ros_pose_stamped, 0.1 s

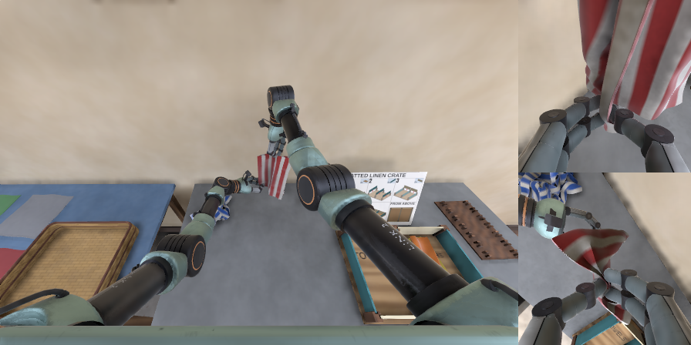R 666 -67 407, 0 0 -100, 82 -58 0, 0, tips 0 -6 143, 12 7 145, -12 7 145. L 673 -9 195, 47 -72 -50, -84 -55 0, 0, tips 0 9 147, 12 -8 148, -12 -6 147. Base. Head 0 48. Camera 132 0 887, 67 0 -74, 0 -100 0
right_pose: {position: {x: 0.6656, y: -0.0667, z: 0.4067}, orientation: {x: -0.888, y: -0.461, z: 0.001, w: 0.000}}
right_gripper: {position: 0.0000}
right_thumb: {thumb_x: 0.0000, thumb_y: -0.0060, thumb_z: 0.1425}
right_index: {index_x: 0.0115, index_y: 0.0070, index_z: 0.1447}
right_middle: {middle_x: -0.0115, middle_y: 0.0071, middle_z: 0.1448}
left_pose: {position: {x: 0.6735, y: -0.0088, z: 0.1946}, orientation: {x: 0.762, y: -0.412, z: 0.439, w: 0.238}}
left_gripper: {position: 0.0000}
left_thumb: {thumb_x: 0.0000, thumb_y: 0.0091, thumb_z: 0.1468}
left_index: {index_x: 0.0115, index_y: -0.0076, index_z: 0.1479}
left_middle: {middle_x: -0.0115, middle_y: -0.0056, middle_z: 0.1470}
base: {forward: 0.0000, left: 0.0000, turn_left: 0.000}
head: {pan: -0.001, tilt: 0.838}

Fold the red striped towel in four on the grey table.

right_pose: {position: {x: 0.6656, y: -0.0666, z: 0.4069}, orientation: {x: -0.888, y: -0.460, z: 0.001, w: 0.000}}
right_thumb: {thumb_x: 0.0000, thumb_y: 0.0159, thumb_z: 0.1294}
right_index: {index_x: 0.0115, index_y: -0.0115, index_z: 0.1351}
right_middle: {middle_x: -0.0115, middle_y: -0.0118, middle_z: 0.1350}
left_pose: {position: {x: 0.6734, y: -0.0088, z: 0.1946}, orientation: {x: 0.762, y: -0.412, z: 0.439, w: 0.238}}
left_thumb: {thumb_x: 0.0000, thumb_y: -0.0235, thumb_z: 0.1260}
left_index: {index_x: 0.0115, index_y: 0.0186, index_z: 0.1332}
left_middle: {middle_x: -0.0115, middle_y: 0.0197, middle_z: 0.1332}
